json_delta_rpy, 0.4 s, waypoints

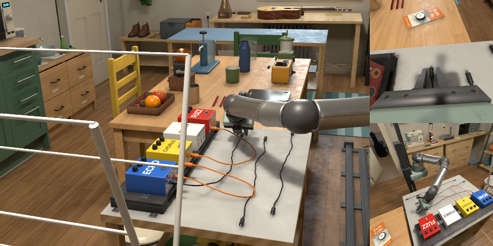R -168 -571 21, -68 -1 -73, -1 100 0, 23. Base. Camera 1487 -242 712, -88 -30 -36, -31 95 -4

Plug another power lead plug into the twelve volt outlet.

{"arm": {"position": {"x": 0.0, "y": 0.0, "z": -5.0}, "rotation": {"roll": -0.1, "pitch": -0.1, "yaw": 0.0}}}
